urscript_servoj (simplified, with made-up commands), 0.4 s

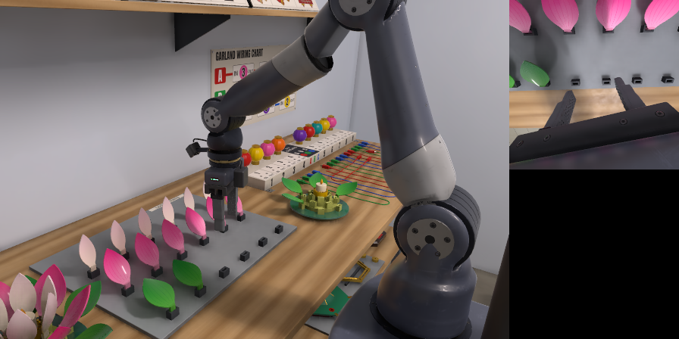R joints -2 30 95 -1 57 -14, 467 13 117, -3 -1 -100, 29 -96 0, 67. Torso joints 470. Base. Camera -26 664 525, 51 -79 -34, -83 -56 4
servoj([-0.0375, 0.5175, 1.6576, -0.0150, 0.9986, -0.2515])
rq_move(100)
set_torso([0.470])
set_base([0.000, 0.000, 0.0000])

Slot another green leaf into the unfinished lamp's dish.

servoj([-0.2711, 0.5858, 1.6099, 0.0153, 0.9920, 0.2157])
set_base([0.000, 0.000, -0.0001])
